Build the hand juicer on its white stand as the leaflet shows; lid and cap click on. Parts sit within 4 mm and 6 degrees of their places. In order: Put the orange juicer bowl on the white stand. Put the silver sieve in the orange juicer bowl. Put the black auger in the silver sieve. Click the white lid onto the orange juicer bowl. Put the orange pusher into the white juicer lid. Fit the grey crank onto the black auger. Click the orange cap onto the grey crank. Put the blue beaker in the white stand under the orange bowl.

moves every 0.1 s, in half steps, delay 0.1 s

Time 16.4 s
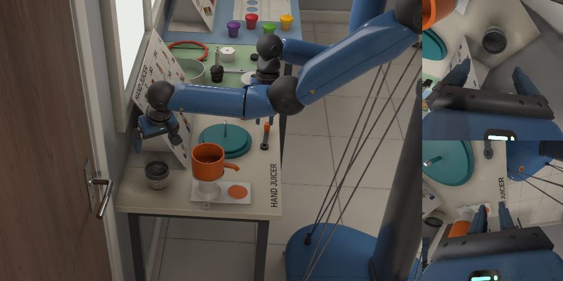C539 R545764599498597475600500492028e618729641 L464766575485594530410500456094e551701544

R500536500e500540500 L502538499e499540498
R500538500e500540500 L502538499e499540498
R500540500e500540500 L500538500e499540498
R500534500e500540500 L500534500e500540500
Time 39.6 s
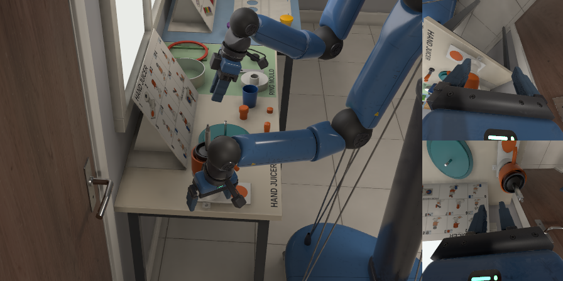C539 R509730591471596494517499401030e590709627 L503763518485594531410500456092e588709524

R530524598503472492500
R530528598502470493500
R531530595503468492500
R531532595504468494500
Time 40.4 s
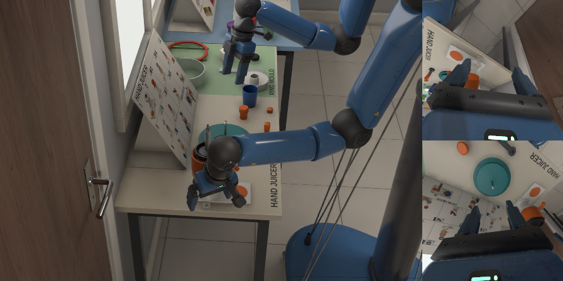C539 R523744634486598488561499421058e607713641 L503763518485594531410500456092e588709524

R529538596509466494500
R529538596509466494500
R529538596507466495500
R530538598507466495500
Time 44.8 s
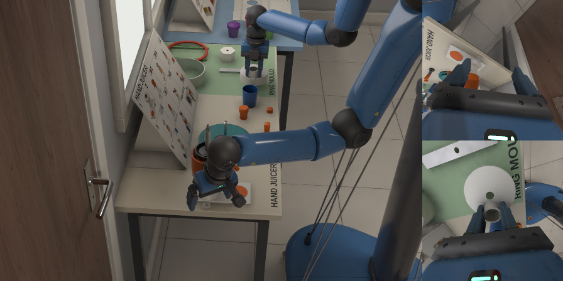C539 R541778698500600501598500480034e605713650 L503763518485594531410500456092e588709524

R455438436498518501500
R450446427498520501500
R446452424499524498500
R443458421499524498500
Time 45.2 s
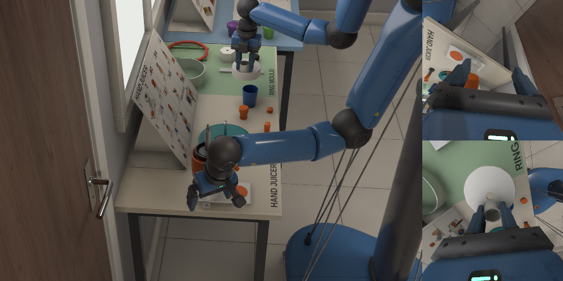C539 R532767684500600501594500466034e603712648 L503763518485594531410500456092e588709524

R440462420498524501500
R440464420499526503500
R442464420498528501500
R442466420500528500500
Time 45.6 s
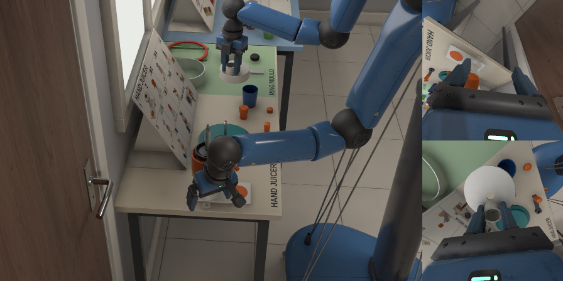C539 R519759666500600500586500448034e595711646 L503763518485594531410500456092e588709524

R440468418500528500500
R440468418498530501500
R444468419498530501500
R443468417500530500500
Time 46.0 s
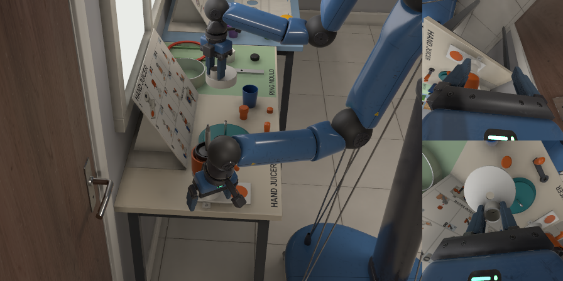C539 R506752648500600500572500431034e584708643 L503763518485594531410500456092e588709524

R445468416500530500500
R447468416498530501500
R447468416498530501500
R448468413500530500500
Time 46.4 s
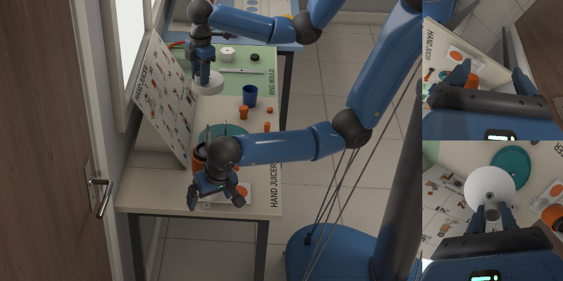C539 R493745629500600500554500416034e572702637 L503763518485594531410500456092e588709524

R452468411500530500500
R455466413500528500500
R458466411498528501500
R466464408498528501500
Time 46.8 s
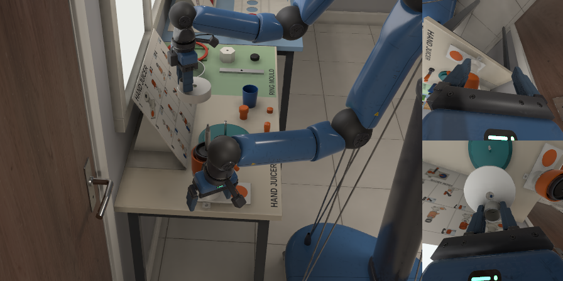C539 R483738609501600500534500406034e560692627 L503763518485594531410500456092e588709524

R471464406500526500500
R483462403500526500500
R496462403500526500500
R514462406500524500500
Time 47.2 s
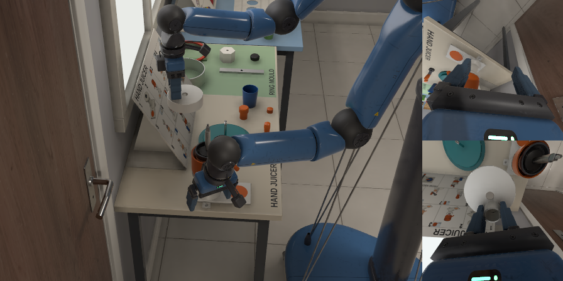C539 R479731588501600501514500401034e553682616 L503763518485594531410500456092e588709524

R531464410498522501500
R547470419498520501500
R556478430500516500500
R555492448500512500500
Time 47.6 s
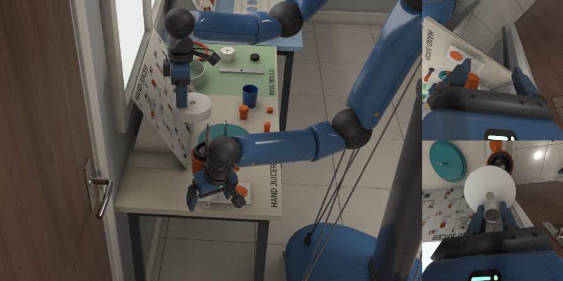C539 R488724570500600500499500400034e557682608 L503763518485594531410500456092e588709524

R547504466500510500500
R529520482
R512532493499504498500
R502544499
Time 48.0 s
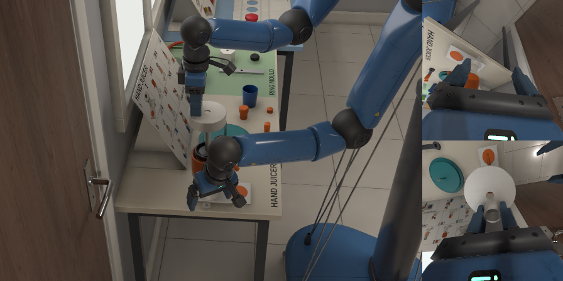C539 R495728565501600500494500400034e561686606 L503763518485594531410500456092e588709524

R501544502
R501528502
hold
hold
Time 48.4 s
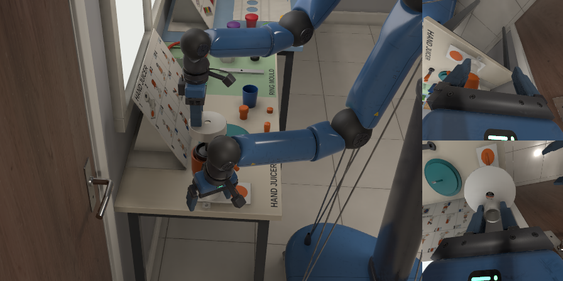C539 R495735565501600500493500400034e562687607 L503763518485594531410500456092e588709524

hold
R500512500
R501526502
R501528502
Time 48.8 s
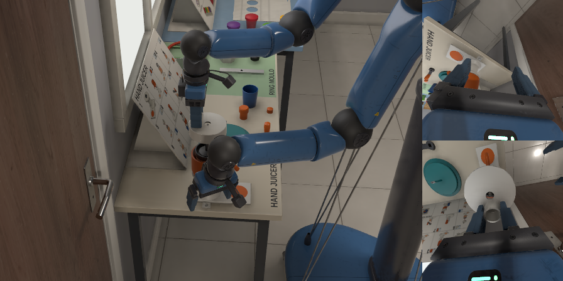C539 R495737565501600500493500400034e562687607 L503763518485594531410500456092e588709524

R500524500
R500518500
R502514499
hold
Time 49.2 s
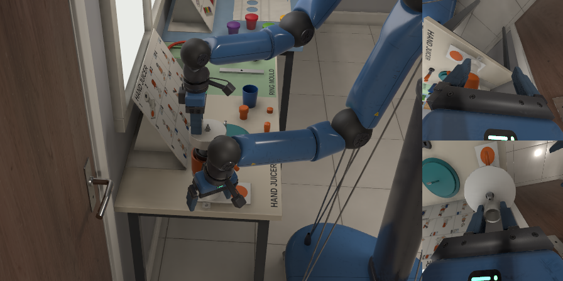C539 R495742565501600500493500400034e563688607 L503763518485594531410500456092e588709524

R500502500
hold
hold
R502512499
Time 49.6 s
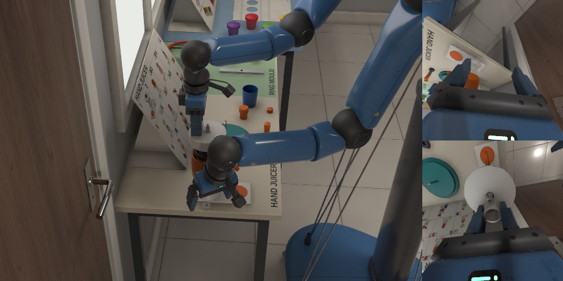C539 R495743565501600500493500400034e563688607 L503763518485594531410500456092e588709524

R502526499
R502536499
R500538500
R501536502
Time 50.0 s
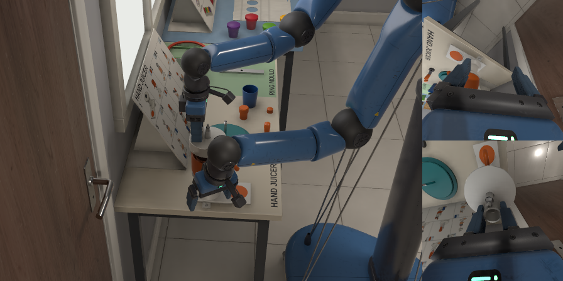C539 R495751565501600500493500400034e563688607 L503763518485594531410500456092e588709524

R501530502
R502522499
R502516499
hold
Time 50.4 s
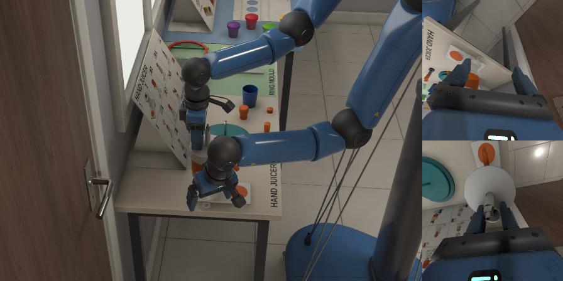C539 R496756565501600500493500400034e563687607 L503763518485594531410500456092e588709524

hold
R500498500
R500498500501500497500
hold
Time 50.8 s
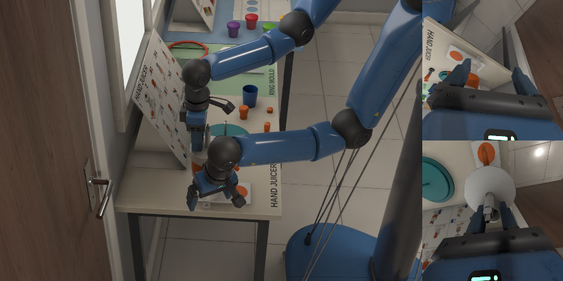C539 R495756565501600500493500400034e562687607 L503763518485594531410500456092e588709524

R500500500500500500500
hold
R503500501500500500504
R503506501
R503512501
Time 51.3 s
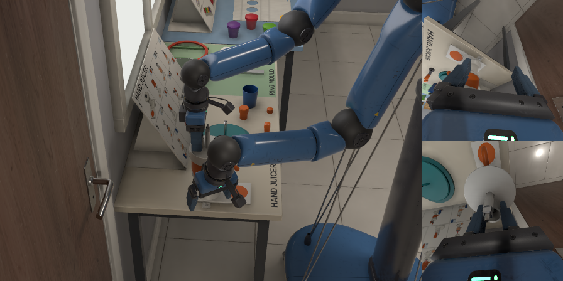C539 R495756565501600500493500400034e562687607 L503763518485594531410500456092e588709524

R505518502
R507526502
R508532503
R510538503
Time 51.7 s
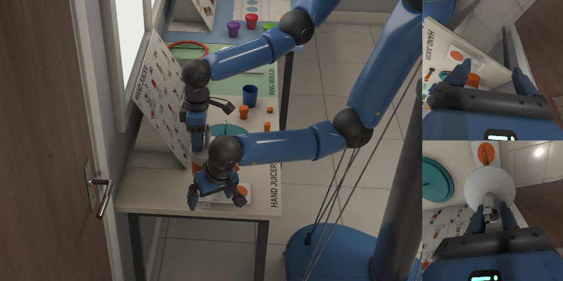C539 R495756565501600500493500400034e562686606 L503763518485594531410500456092e588709524

R510544504
R512550504
R512552504
hold
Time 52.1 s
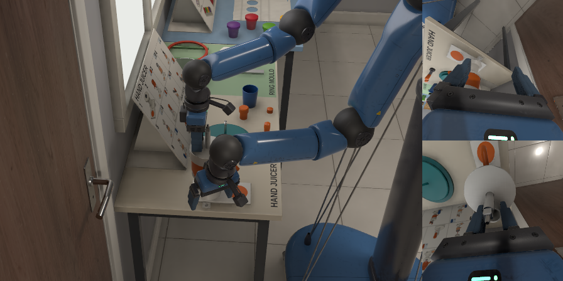C539 R495756565499600500493500400035e562686606 L504762518485594531410500456092e588709524

hold
R492506497500500500500 L493504498
L495504498
hold
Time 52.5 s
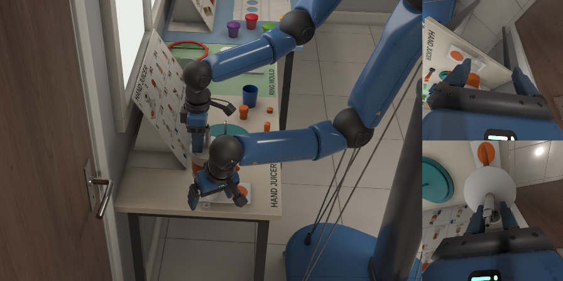C539 R495757565500600500493500400035e562686606 L504763518485594531410500456092e588709524

hold
R497506499
R497504499
R498502501
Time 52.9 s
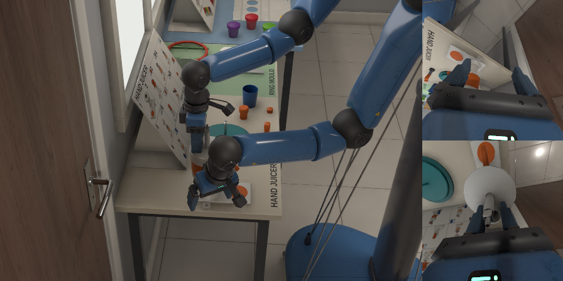C539 R495757565500600500493500400035e562687606 L503763518485594531410500456092e588709524

R497500499500500500500
hold
hold
hold
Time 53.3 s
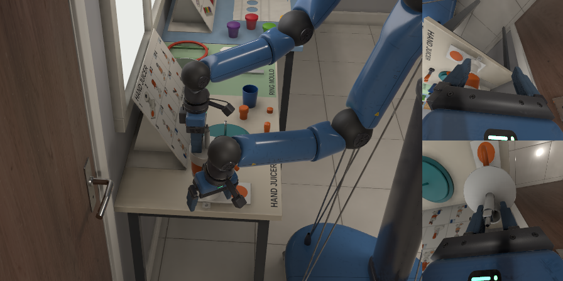C539 R495757565501600500493500400035e562687606 L503763518485594531410500456092e588709524

R500500500500500500500
hold
hold
hold
R500500500500500500517
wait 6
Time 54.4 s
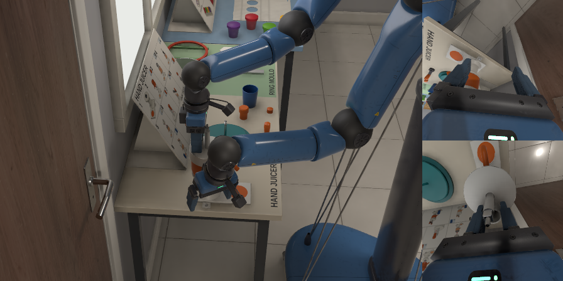C539 R495757565501600500493500400038e562687606 L503763518485594531410500456092e588709524

hold
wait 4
R500500500
R500502500499500503500
hold
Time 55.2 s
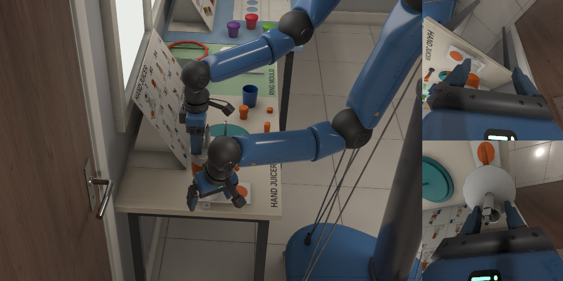C539 R495757565500600500493500400052e562687607 L503763518485594531410500456092e588709524

hold
R500480500
R499460503
R498448507
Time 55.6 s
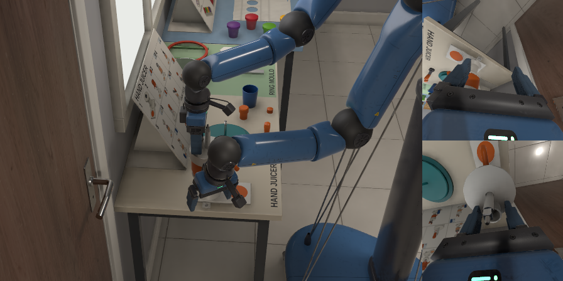C539 R495754565500600500494500400052e563688607 L503763518485594531410500456092e588709524

R497450514
R495456532
R498466555
R502482577501500502500
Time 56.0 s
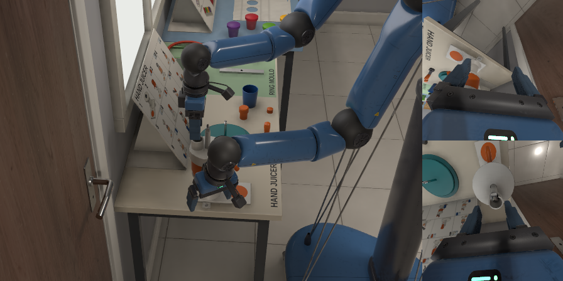C539 R494744570499600500494500400052e564691611 L503763517485594531410500456092e588709524

R511494593501502504504
R522508599501502504500
R532518597501500504500
R537526593500500504500
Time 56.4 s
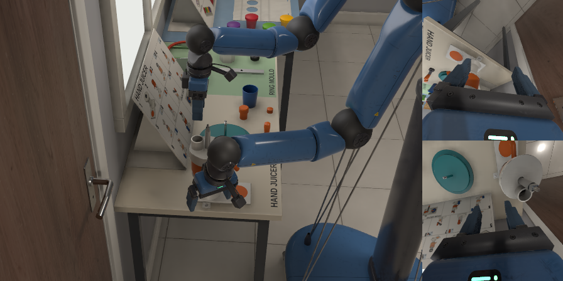C539 R497744590497600500493500400056e573701623 L503763518485594531410500456092e588709524

R542530589500500504500
R543532586502500506500
R545534586502500506500
R545536586502500506500
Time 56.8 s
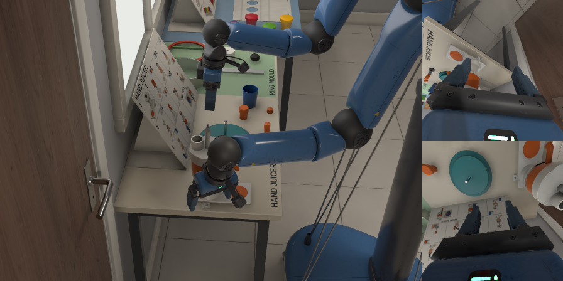C539 R507750610493600500493500400056e588709633 L503763518485594531410500456092e588709524

R546538583502500506500
R546538583
R546538583500500504500
R545540581500500506500
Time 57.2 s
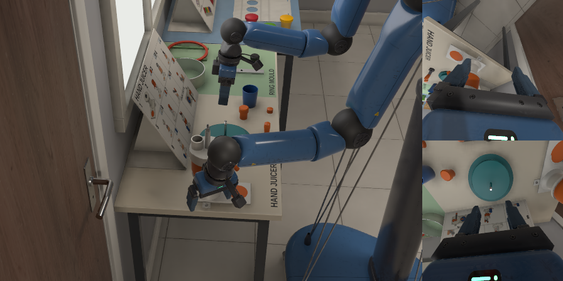C539 R517759629489599500493500400056e604713639 L503763518485594531410500456092e588709524

R545542581502502506500
R543544582501500504500
R540548579501500504500
R534554570501500504500
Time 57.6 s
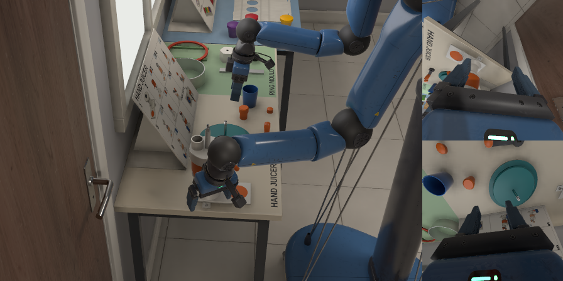C539 R526768647485599500493499400056e616714641 L503763518485594531410500456092e588709524

R528558560501500504500
R520558539
R510550520
R502530506501500502500
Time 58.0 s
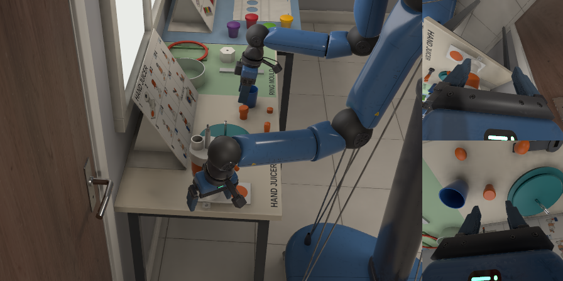C539 R532781658483599501493499400056e619714640 L503763518485594531410500456092e588709524

hold
R502500499
hold
R500502500
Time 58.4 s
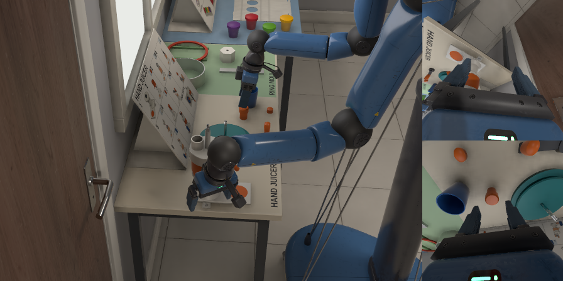C539 R532783658482598501493500400056e620714640 L503763518485594531410500456092e588709524

R500520500
R502538499
R502542499
R500534500
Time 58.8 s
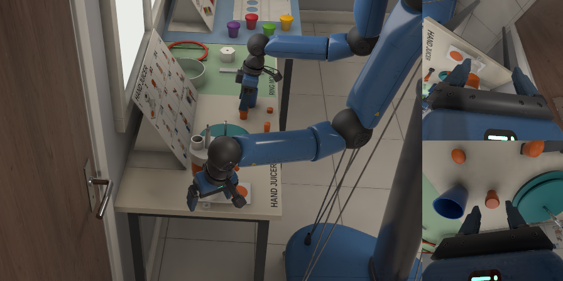C539 R532789658482598501493500400056e619714640 L503763518485594531410500456092e588709524

R500518500
hold
hold
R502498499500500500460
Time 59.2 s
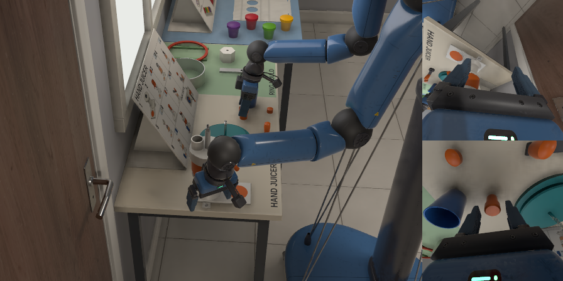C539 R532793658482598501493500400056e618714641 L503763518485594531410500456092e588709524

R502500499500500500460
R500500500500500500460
hold
R500498500500500500460
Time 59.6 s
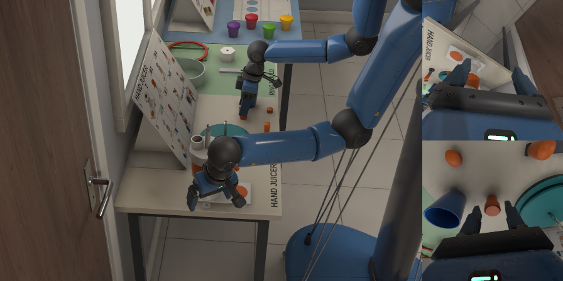C539 R532793658482598501493500400038e618714641 L503763518485594531410500456092e588709524

R500498500500500500462
hold
R500500500
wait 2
R499478498
R498454494
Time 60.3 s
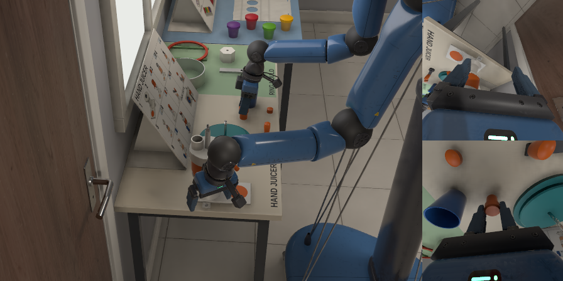C539 R532792658482598501493500400033e618714640 L503763518485594531410500456092e588709524

R492440480
R483434462
R473432444
R467436433
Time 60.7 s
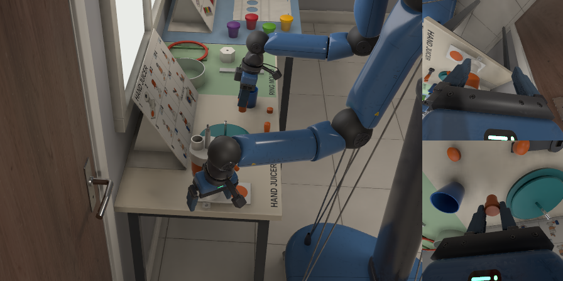C539 R529777650482598501493500400033e618714641 L503763518485594531410500456092e588709524

R464440426
R462444425
R460446426
R459446424
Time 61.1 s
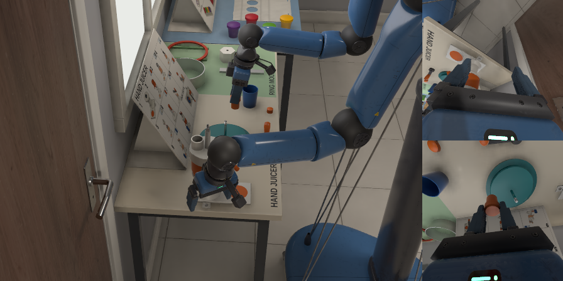C539 R521765636482598501493500400033e610714640 L503763518485594531410500456092e588709524

R459444424
R458444426
R458444426
R458444426
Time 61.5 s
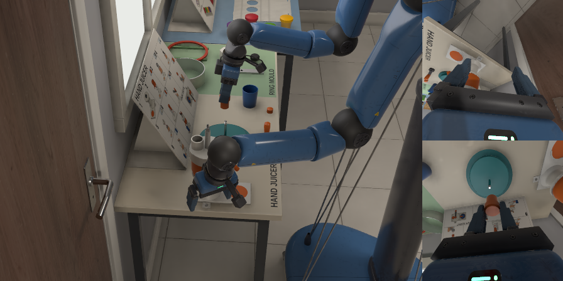C539 R511752617482598501493500400033e597711636 L503763518485594531410500456092e588709524

R458444426
R458444426
R460444426
R461446423
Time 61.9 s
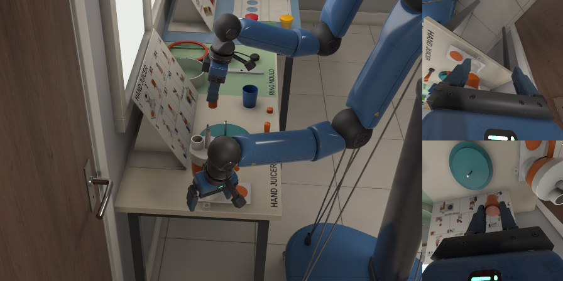C539 R503741602482598501493500400033e583706627 L503763518485594531410500456092e588709524

R464450420
R469456416
R475466411
R483476408
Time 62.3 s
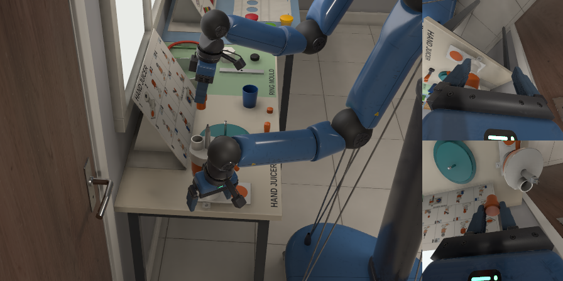C539 R495731584482598501493500400033e572698616 L503763518485594531410500456092e588709524

R493494417
R501512431
R503528454
R503536475
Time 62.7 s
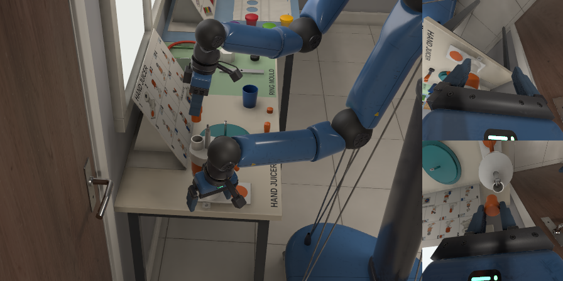C539 R494732566482598501493500400033e569693609 L503763517485594531410500456092e588709524

R503544490
R501544497
R500526500
hold
